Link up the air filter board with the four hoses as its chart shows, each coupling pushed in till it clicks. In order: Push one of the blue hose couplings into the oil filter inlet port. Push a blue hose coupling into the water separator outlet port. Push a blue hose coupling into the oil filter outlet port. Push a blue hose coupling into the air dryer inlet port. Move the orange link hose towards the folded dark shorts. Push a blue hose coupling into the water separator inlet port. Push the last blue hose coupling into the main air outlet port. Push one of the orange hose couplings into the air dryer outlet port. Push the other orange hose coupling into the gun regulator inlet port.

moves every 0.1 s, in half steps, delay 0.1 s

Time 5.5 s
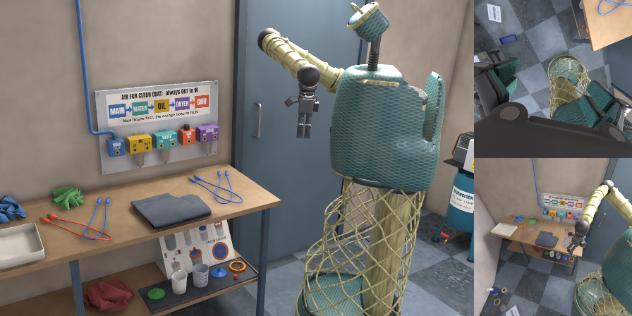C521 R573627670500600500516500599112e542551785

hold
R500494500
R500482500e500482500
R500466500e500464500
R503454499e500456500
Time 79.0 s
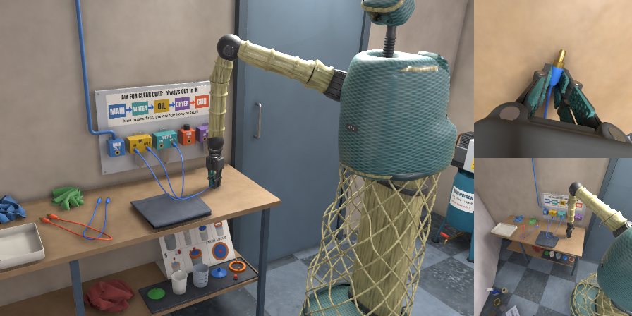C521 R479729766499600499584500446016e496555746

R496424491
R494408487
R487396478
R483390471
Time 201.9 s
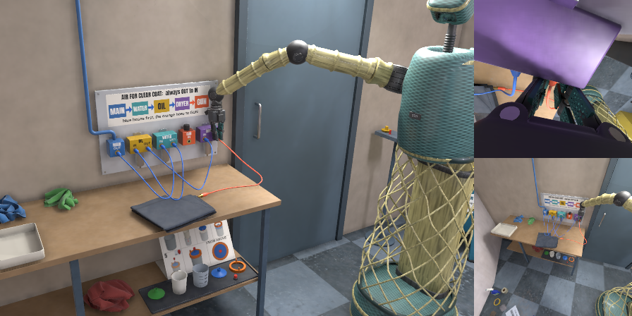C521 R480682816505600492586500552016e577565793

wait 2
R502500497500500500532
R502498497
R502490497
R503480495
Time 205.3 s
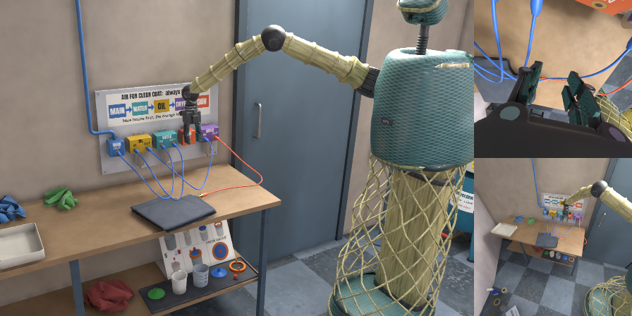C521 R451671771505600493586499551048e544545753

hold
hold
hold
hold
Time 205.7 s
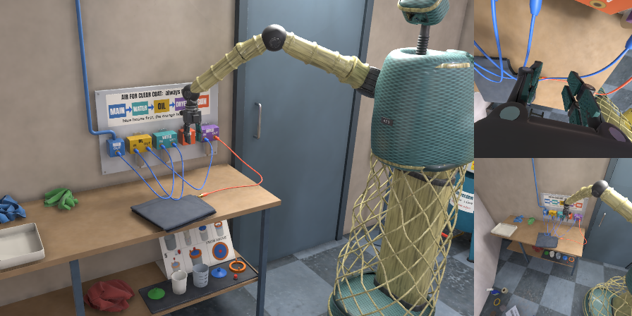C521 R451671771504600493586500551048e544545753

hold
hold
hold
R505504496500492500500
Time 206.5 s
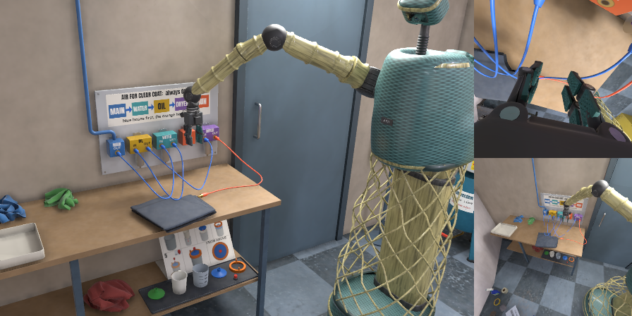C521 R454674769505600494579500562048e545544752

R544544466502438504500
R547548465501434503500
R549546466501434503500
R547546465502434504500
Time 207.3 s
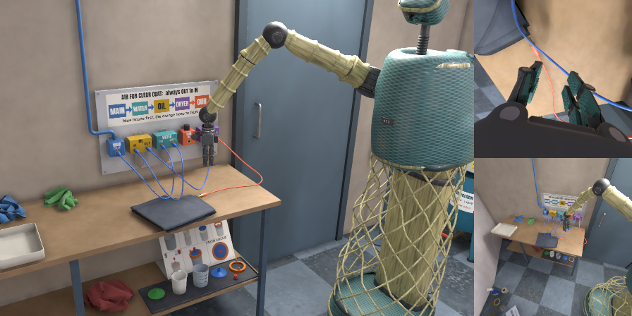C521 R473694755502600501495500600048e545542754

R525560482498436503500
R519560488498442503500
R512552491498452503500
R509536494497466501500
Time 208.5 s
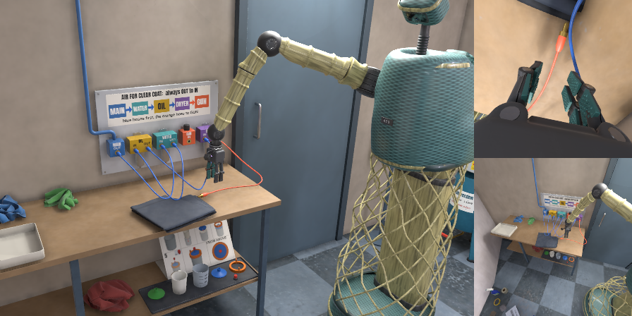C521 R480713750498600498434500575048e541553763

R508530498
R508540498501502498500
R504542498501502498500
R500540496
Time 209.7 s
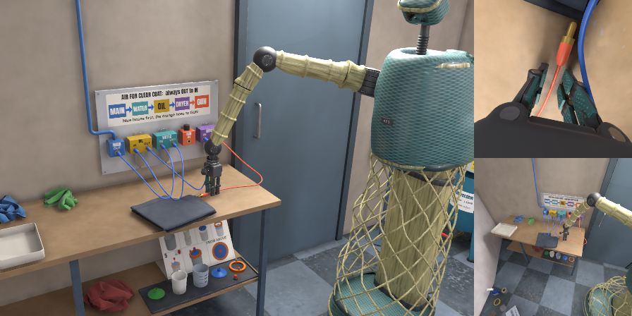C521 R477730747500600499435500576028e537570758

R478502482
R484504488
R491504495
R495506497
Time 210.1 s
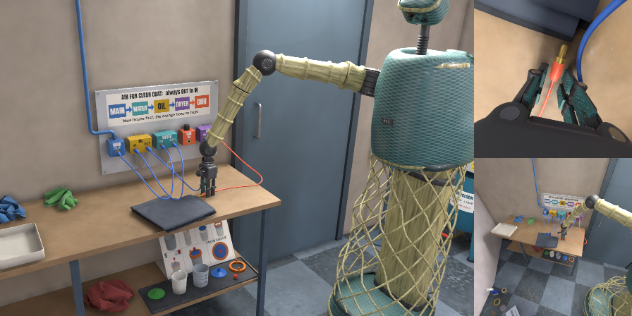C521 R471731743500600500435500576028e536573756

hold
hold
R500502500500500500472
R500500500
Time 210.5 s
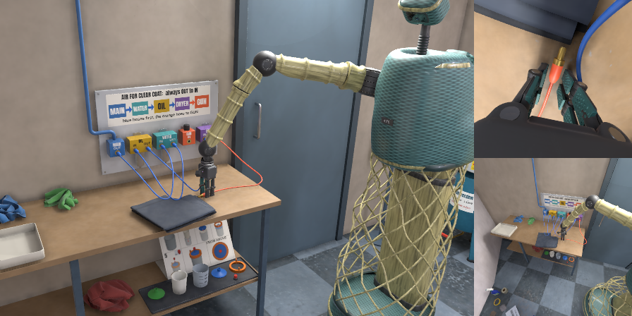C521 R471731743500600499435500576028e536574756

R502498501
hold
R506494501
R510486503
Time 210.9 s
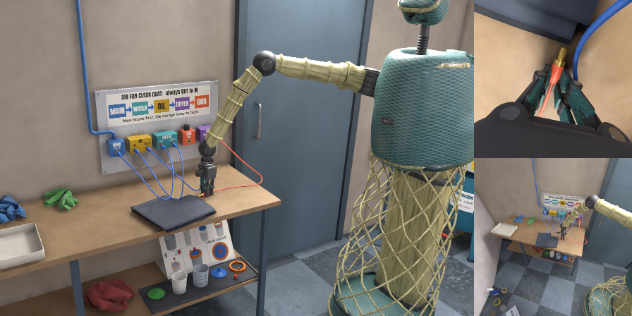C521 R471731743500600499435501576016e536574756

R515474507500504500500
R518460509500508500500
R517442510500518500500
R514424511501530498500
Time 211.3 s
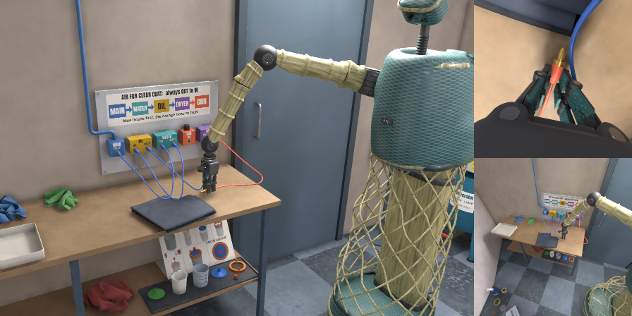C521 R474724745500600499439500579016e537567757

R508408510501544498500
R502398508501556498500
R498390508501562498500
R494388510502564501500
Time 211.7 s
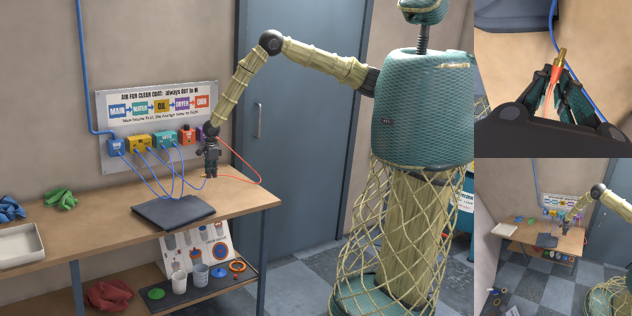C521 R475707747500600499465501594016e542550755

R493392515503566499500
R490400520501566498500
R479418534500566500500e524462472
R469440551502564501500e511484481
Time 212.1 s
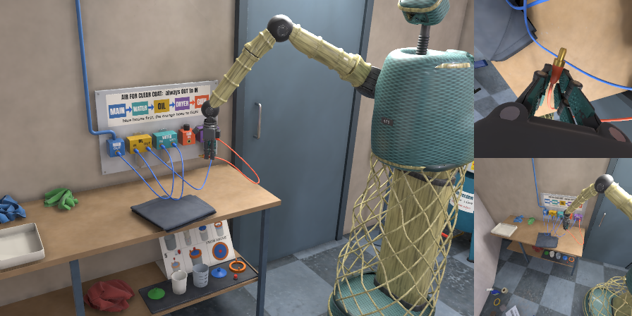C521 R473682751499600500519500598016e550534749

R459466567501562498500e497508498
R456488576501562498500
R455510578502558501500
R458522573501554503500
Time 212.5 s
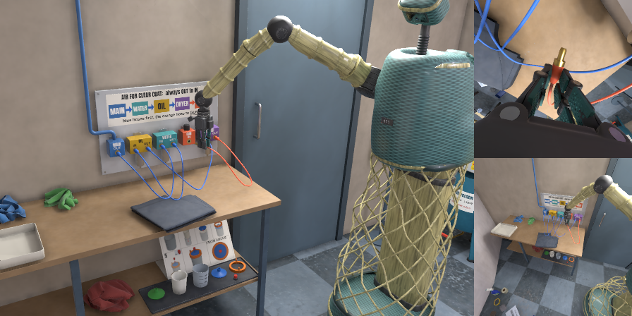C521 R464676766501600500562500578016e550535748

R464528563501546503500
R471530555502536501500
R477522545502524501500
R481514535502514501500
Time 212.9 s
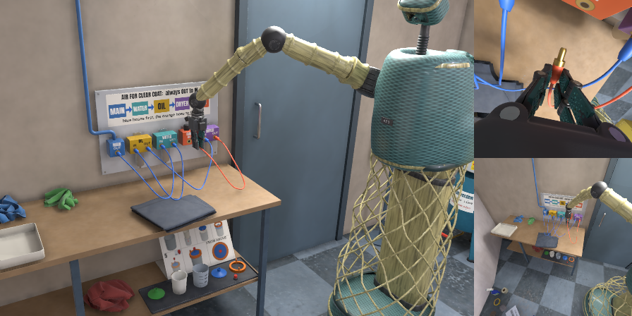C521 R456682779501600501583499555016e544546751

R488504521500506500500
R495500511
R500498504
hold
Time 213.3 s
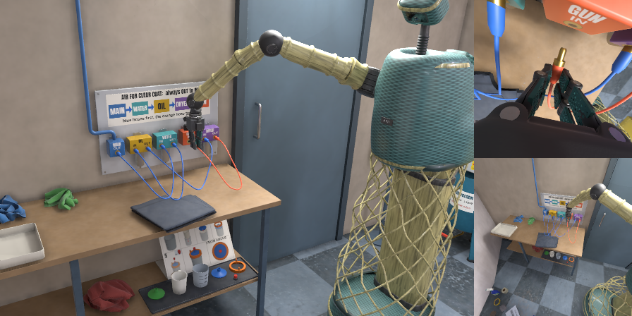C521 R453684784501600501586499551016e542551754

hold
R499498502501500503500
R497498505
R498498508
R497498510
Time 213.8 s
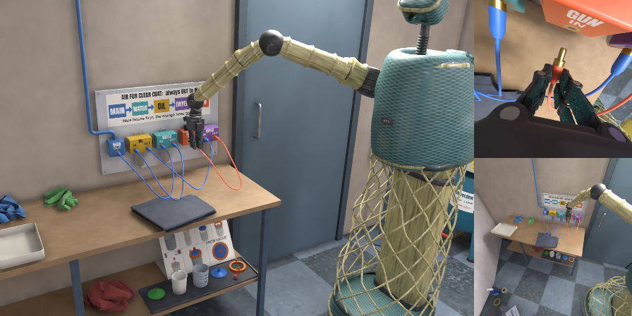C521 R453683784499600501586500551016e542551755

R497498510501500503500
R497498510
R497498510
R495498509
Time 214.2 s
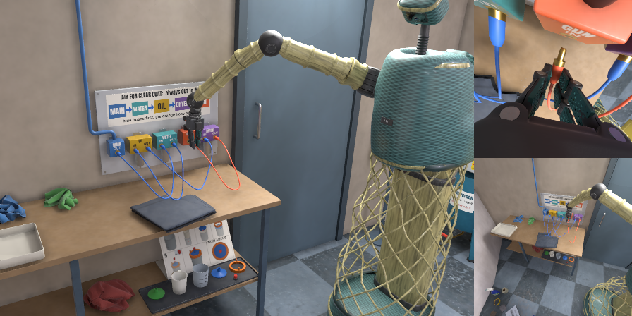C521 R452684786498600501586501551016e542551756

R495498509
R497498510
R497498510
R497498510
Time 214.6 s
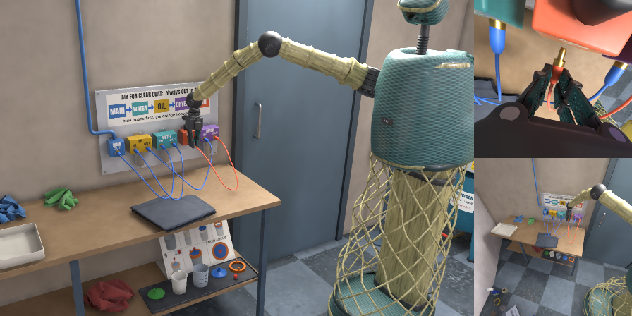C521 R450684789498600501586501552016e541552758

R495498509
R495498509
R497498510
R495498509
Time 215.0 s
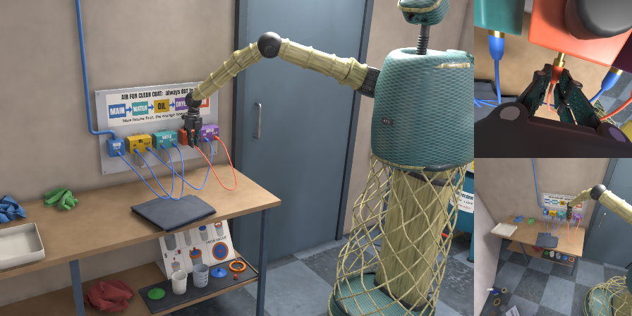C521 R449684791498600501586501551016e541554759

R493498512
R492498514
R490498517
R491498515
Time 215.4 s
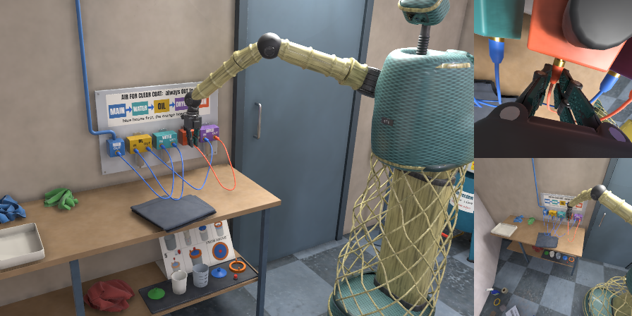C521 R449684792499600501586501551016e540555761

R490498517
R488498521
R485500524
R484500526
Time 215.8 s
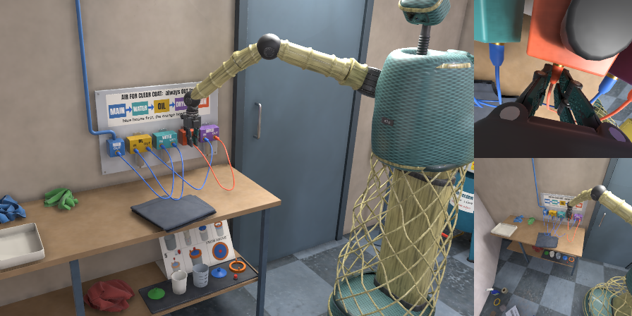C521 R448683793500600500586500551016e540556762

R483500532
R482500534
R483500532
R483500532
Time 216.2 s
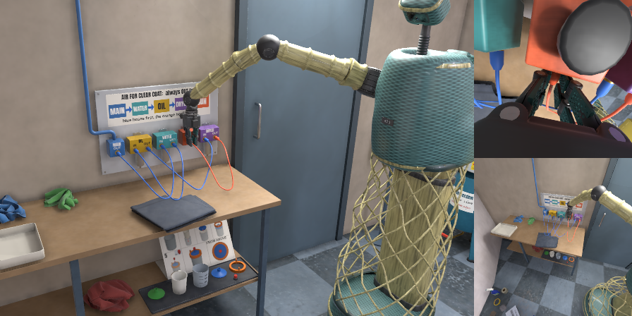C521 R447683794500600499586501551016e539557764

R483500532
R498504503500500500500
hold
hold
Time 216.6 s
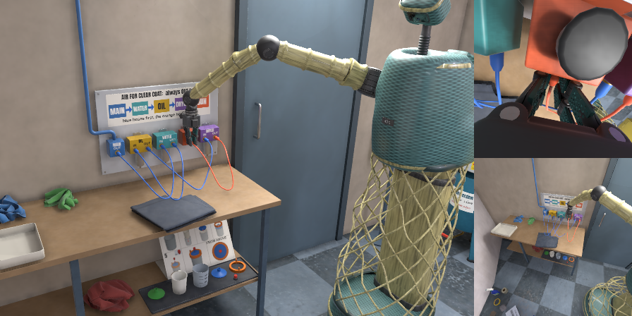C521 R447683795500600499586500552016e539557765

R499504506
R498504503
hold
hold
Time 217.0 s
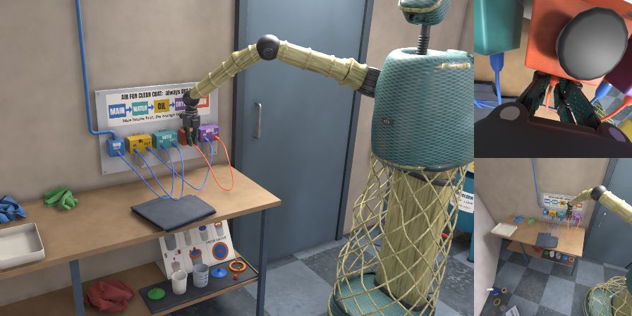C521 R447683795500600499586500552016e539557765

hold
hold
hold
R499502502500500500540
R502500501500500500540
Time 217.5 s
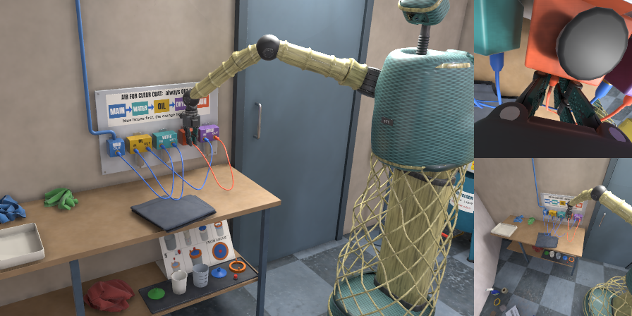C521 R447683795500600499586500552016e539557764

R504492498500500500540
R505478491
R509460485
R516448474
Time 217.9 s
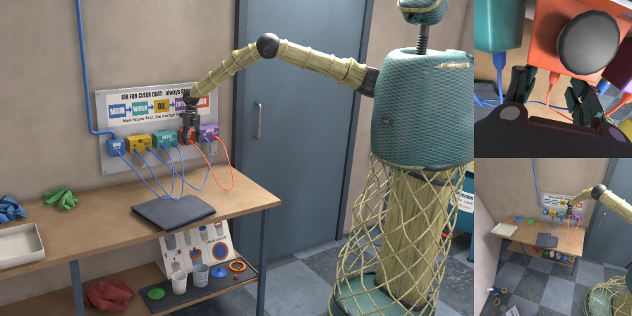C521 R447682795500600498586500552060e540555764

R524440461
R532440447
R537442436
R540444431
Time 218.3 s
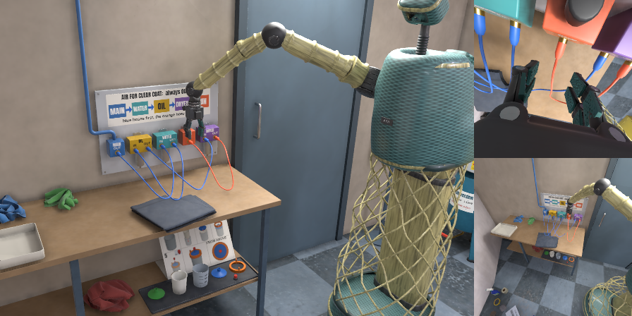C521 R453669785500600499586501552060e545543758

R539446435
R535452439
R526466453
R516478470
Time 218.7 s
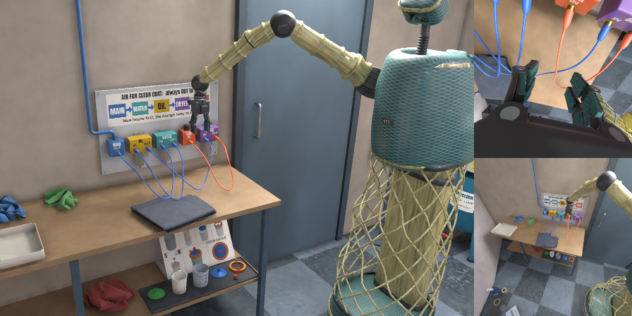C521 R461658772500600499586501552060e553530749

R507490488
R502498497
hold
hold
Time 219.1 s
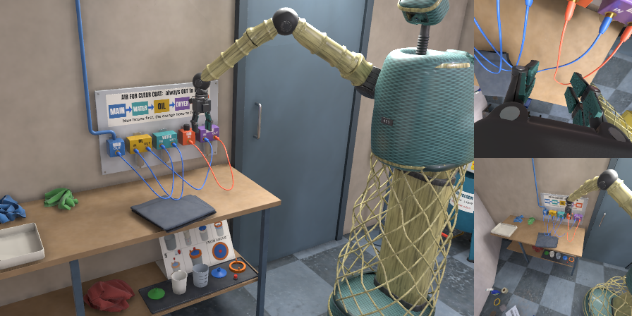C521 R462656769500600499586500552060e555527746

hold
hold
hold
hold
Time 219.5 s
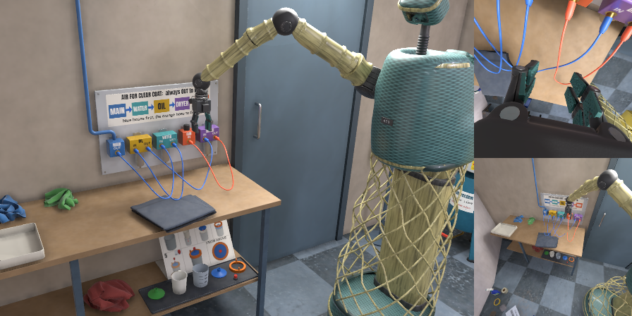C521 R462656769500600499586500552060e555527746

hold
hold
hold
hold
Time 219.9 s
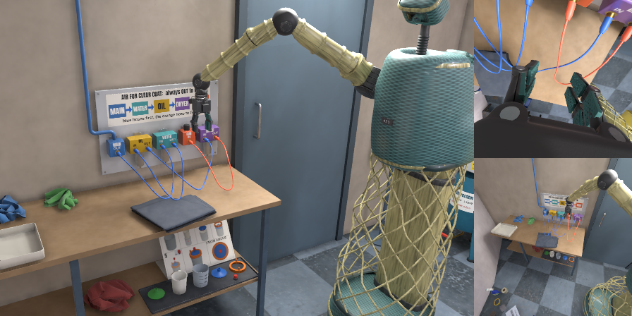C521 R462656769500600499586500552060e555527746

hold
hold
hold
hold
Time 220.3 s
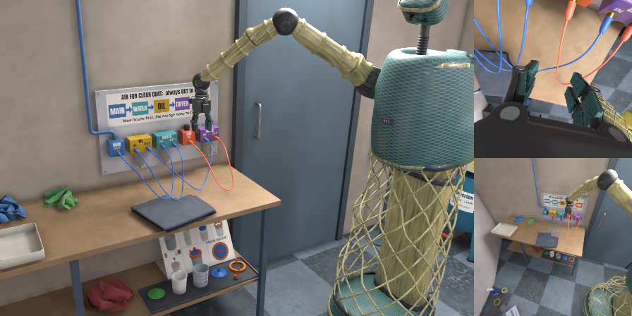C521 R462656769500600499586500552060e555527746

done
